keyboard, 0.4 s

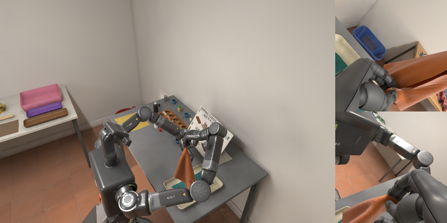R 95 873 871, -22 97 10, -87 -24 42, 0, tips 15 47 121, 21 57 125, 4 54 124, -13 52 121, -27 54 109. L 74 1066 921, -48 16 -86, -86 -31 42, 0, tips 15 -44 122, 22 -55 125, 4 -55 123, -12 -53 122, -28 -55 109. Base. Camera 1281, -1 58 81, 100 2 0

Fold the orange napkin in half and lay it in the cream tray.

R> a1 f1 s1 e2 L> d1 r1 w1 l1 ring 0 1 0
